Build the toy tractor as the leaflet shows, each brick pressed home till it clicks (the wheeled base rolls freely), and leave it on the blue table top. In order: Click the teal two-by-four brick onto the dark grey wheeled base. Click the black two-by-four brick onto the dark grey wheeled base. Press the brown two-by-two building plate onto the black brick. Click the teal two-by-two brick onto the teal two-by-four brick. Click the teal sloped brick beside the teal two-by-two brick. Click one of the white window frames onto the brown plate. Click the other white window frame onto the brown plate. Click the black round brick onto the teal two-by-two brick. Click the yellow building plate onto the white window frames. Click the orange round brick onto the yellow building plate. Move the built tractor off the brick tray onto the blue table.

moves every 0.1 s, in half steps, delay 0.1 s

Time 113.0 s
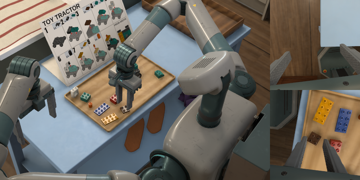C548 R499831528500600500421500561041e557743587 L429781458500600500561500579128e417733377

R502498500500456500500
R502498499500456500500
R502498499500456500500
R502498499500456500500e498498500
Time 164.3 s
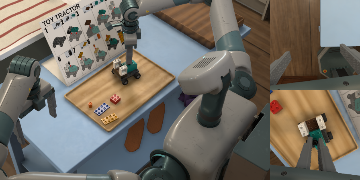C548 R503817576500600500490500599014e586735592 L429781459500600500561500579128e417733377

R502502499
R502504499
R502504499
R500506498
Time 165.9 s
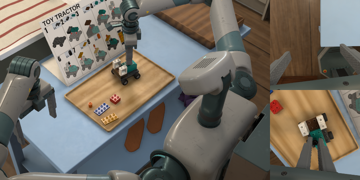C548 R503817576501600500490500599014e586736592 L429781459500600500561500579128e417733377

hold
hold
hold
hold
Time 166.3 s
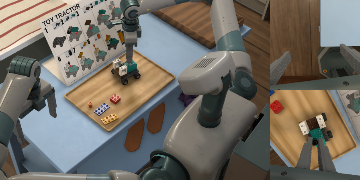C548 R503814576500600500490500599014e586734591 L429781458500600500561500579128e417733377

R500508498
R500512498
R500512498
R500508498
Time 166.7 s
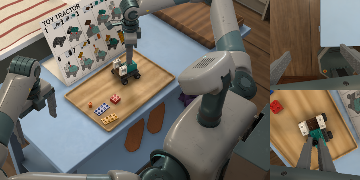C548 R503816576501600500490500599014e586734591 L429781459500600500561500579128e417733377

R502506499
R502504499
R502506500
R500510498
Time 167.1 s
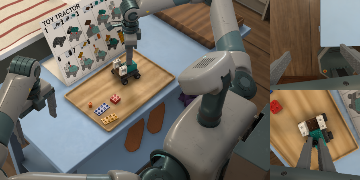C548 R503817576500600500490500599014e586735591 L429781459500600500561500579128e417733377

R500510498
R502510499
hold
hold
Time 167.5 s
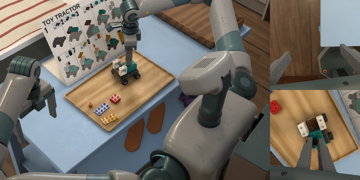C548 R503818576500600500490500599014e585736592 L429781458500600500561500579128e417733377

hold
hold
R502502500
R502498500500500500510
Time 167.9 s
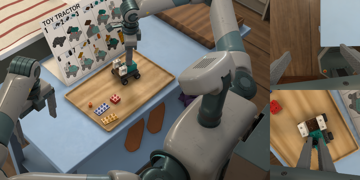C548 R503818576500600500490500599014e585736592 L429781458500600500561500579128e417733377

R502496499500500500507
R502496499
hold
R502490499
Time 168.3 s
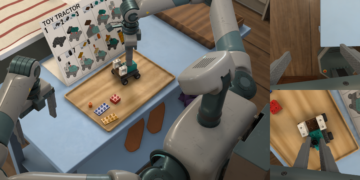C548 R503818576500600500490500599021e586736592 L429781459500600500561500579128e417733377

R500454498
R498422493500498500500
R488434458500492500500e480464489
R478474416500482500500e453472488
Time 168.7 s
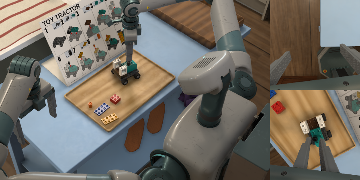C548 R503809576500600500489500599021e586733591 L429781459500600500561500579128e417733377

R468508389500476500500e431482487
R465522382500476500520
R467528385500476500500
R467530385498476500500
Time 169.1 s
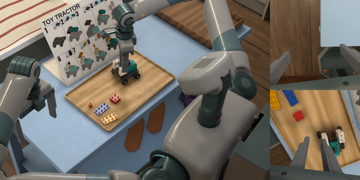C548 R497811556500600500475500597041e576729588 L429781458500600500561500579128e417733377

R469534385498476500500e405502476
R469538385498476501500e404504472
R468542389500474502500
R469548391500474502500
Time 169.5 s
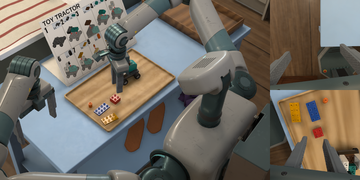C548 R491817535501600500461500592041e560728584 L429781458500600500561500579128e417733377

R471552400498476500500
R476554414498480500500
R484550438498484501500
R493540463500488502500
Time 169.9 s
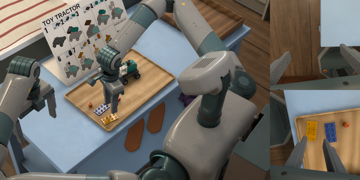C548 R485827518501600500448500585041e542732577 L429781458500600500561500579128e417733377

R499524485e481514493
Re493504496
hold
R502500499
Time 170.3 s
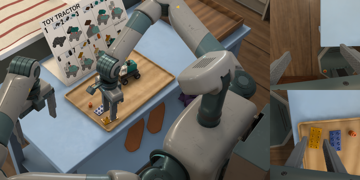C548 R485831515500600500444500583041e537735575 L429781458500600500561500579128e417733377

hold
R502502500
R502520500
R502538500
R502540500
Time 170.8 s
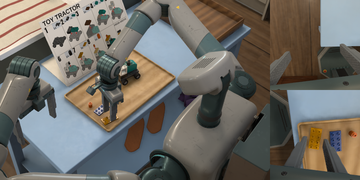C548 R485833515500600500444500583041e536736575 L429781458500600500561500579128e417733377

R502526500
hold
R502502499
hold
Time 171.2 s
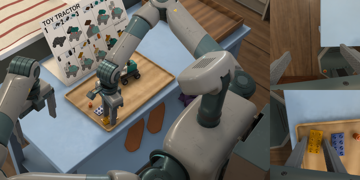C548 R485838515501600500444500583041e535740576 L429781458500600500561500579128e417733377

hold
R502498500500500500460
hold
hold
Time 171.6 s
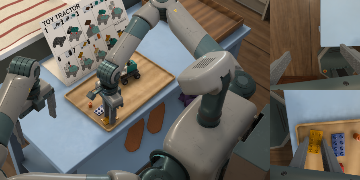C548 R485839515500600500444500583031e535740576 L429781458500600500561500579128e417733377

hold
R502496500500502500500
R502484507500516500500
R504470516500530502500
R507460531500540502500e534474514
R512456544500542500500e541472516
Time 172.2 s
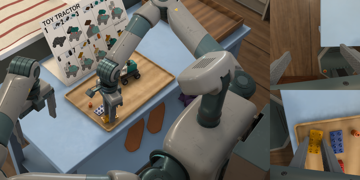C548 R485836516500600500452500588031e537739576 L429781458500600500561500579128e417733377

R513456557500544500500e552472521
R512458561500544498500
R511460563500544500500
R513462563500544500500
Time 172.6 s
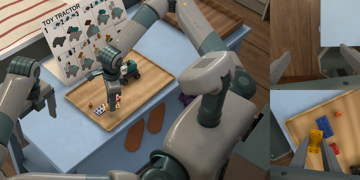C548 R486828525500600500478500597031e546733580 L429781458500600500561500579128e417733377

R513464563500544500500
R513466565500542498500
R512468567500542498500
R512468567502542500500
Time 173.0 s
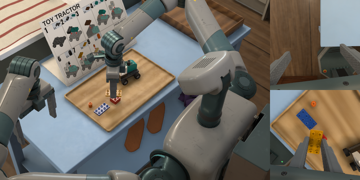C548 R488822537500600499506501600031e556731584 L429781458500600500561500579128e417733377

R514470567502544500500e543486509
R513470565502544500500e541486508
R512472567500544500500e537490507
R512474567500542500500
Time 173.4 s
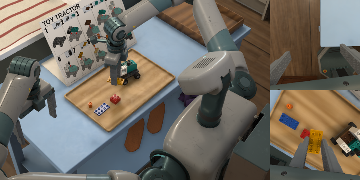C548 R490816549500600500533500594031e565728586 L429781458500600500561500579128e417733377

R514476569500542500500
R514478567502544500500
R513482565502544500500
R512486561502544499500
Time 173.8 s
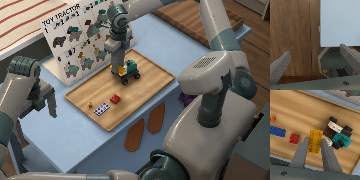C548 R492812562500600499558501582031e572727587 L429781459500600500561500579128e417733377

R509496546500542498500
R507502531500540500500
R504504516500528500500
hold
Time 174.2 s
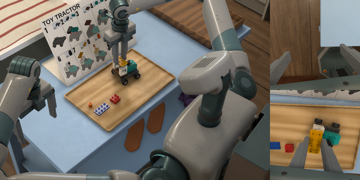C548 R494811572501600499579500561031e576728588 L429781459500600500561500579128e417733377

hold
R500500498502500500500
hold
hold
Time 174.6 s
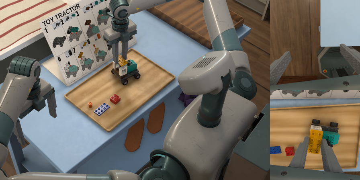C548 R494812572501600500581500558031e576728588 L429781458500600500561500579128e417733377

R502508499e494500499
R500516498
R500518498
R500510498
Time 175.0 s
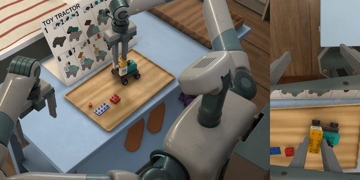C548 R494813572500600500581500558031e575728588 L429781458500600500561500579128e417733377

R502506499
R502504499
R502504499
R502504500
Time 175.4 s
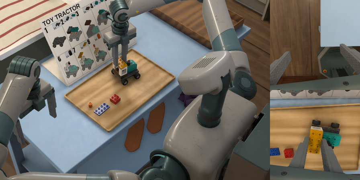C548 R494815572500600500581500558031e575729588 L429781459500600500561500579128e417733377

hold
hold
hold
R502506499
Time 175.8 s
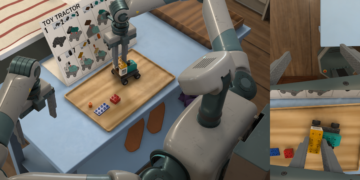C548 R494815572500600500581500558031e575729588 L429781458500600500561500579128e417733377

R500512498
R502516499
R502520500
hold
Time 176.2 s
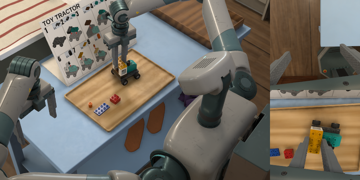C548 R493816572500600500581500558031e575729588 L429781458500600500561500579128e417733377

R504516501
hold
hold
R504506501
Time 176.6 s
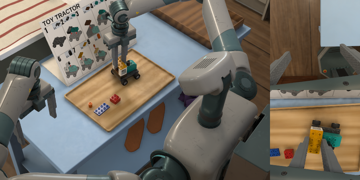C548 R493816572500600500581500558031e575730589 L429781458500600500561500579128e417733377

R504498501500500500510
R504498501500500500507
hold
hold
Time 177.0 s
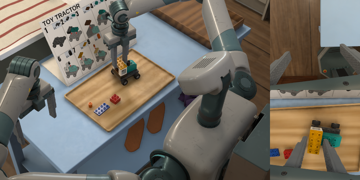C548 R493817572500600500581500558038e575730589 L429781459500600500561500579128e417733377

R502490499
R502472499
R498456493500498500500
R476466465500486500500
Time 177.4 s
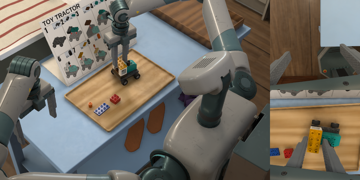C548 R494815572500600500581500558038e575729588 L429781459500600500561500579128e417733377

R455490433500472500500e434486482
R439514413500462500500e411494478
R434522407500458500488
R434526407500458500500
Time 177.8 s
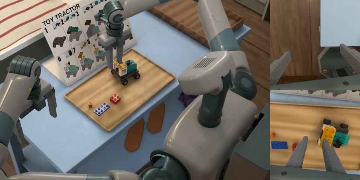C548 R487812563500600500572500569038e567726586 L429781459500600500561500579128e417733377

R436530408500458500500
R438534410500458502500
R440540411500458502500
R444548420500460502500e414530464
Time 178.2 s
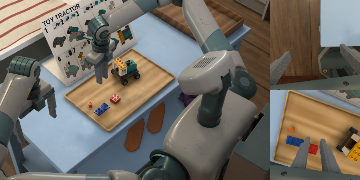C548 R475817546501600500551499586026e549728580 L429781458500600500561500579128e417733377

R451552430500464502500e420532464
R468548453498472500500
R482538471498480501500
R494522490500490502500
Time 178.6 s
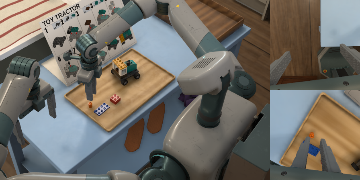C548 R465827533501600500530499596026e535733574 L429781458500600500561500579128e417733377

hold
R502500499
hold
hold
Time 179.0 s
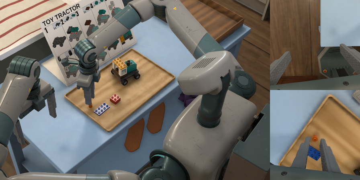C548 R464830531500600500525500597026e533735573 L429781458500600500561500579128e417733377

R502524500
R502544500
R502546500
R502528500
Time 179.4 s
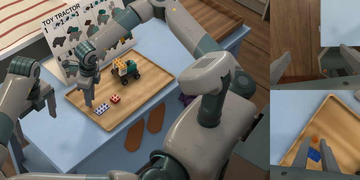C548 R464833531500600500525500597026e533738573 L429781458500600500561500579128e417733377

hold
hold
hold
hold
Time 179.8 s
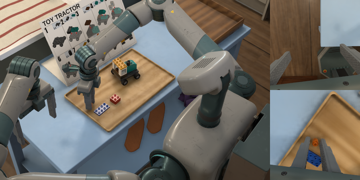C548 R464837531500600500525500597026e532740573 L429781458500600500561500579128e417733377

hold
hold
R502498500500500500474
hold
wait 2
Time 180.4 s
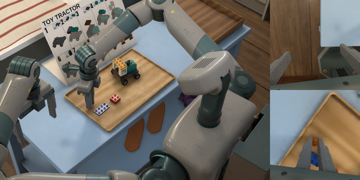C548 R464837531500600500525500597014e532740573 L429781458500600500561500579128e417733377

R508488508500494500500
R518470525500486500500
R534448547500474500500
R549434570500464500500
R559428585500458500500e589470541
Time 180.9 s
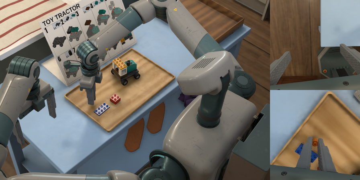C548 R467833535500600500517500598014e537738576 L429781458500600500561500579128e417733377

R564426590498456500500e594472538
R564428592500454500500
R564432592500454498500
R564438592500456498500
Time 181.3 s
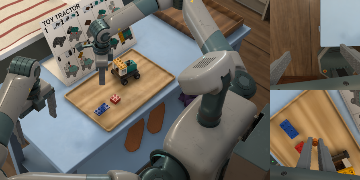C548 R477820551499600499490500599014e554732584 L429781458500600500561500579128e417733377

R560444589500460498500
R553458577500466498500
R539478557502474499500
R524494535502482500500
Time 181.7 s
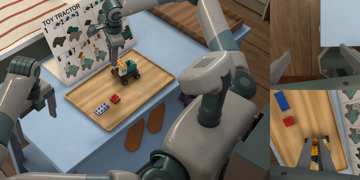C548 R488809568500600499464501593014e570732588 L429781459500600500561500579128e417733377

hold
R505498503
R502498499
hold
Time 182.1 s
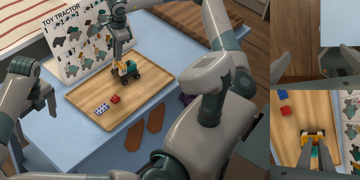C548 R491809573500600500457500590014e574733589 L429781459500600500561500579128e417733377

hold
R500508498e490498498
R499518496
R499518496
R500512498
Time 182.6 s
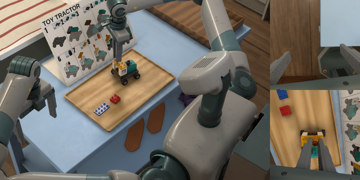C548 R491811572500600500457500590014e574733589 L429781459500600500561500579128e417733377

hold
R502504499
R502504499
R502504499
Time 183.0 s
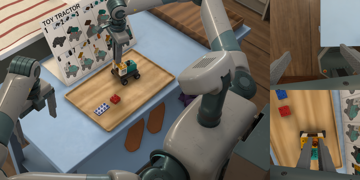C548 R491812572500600500457500590014e574733589 L429781459500600500561500579128e417733377

R502504499
hold
hold
hold
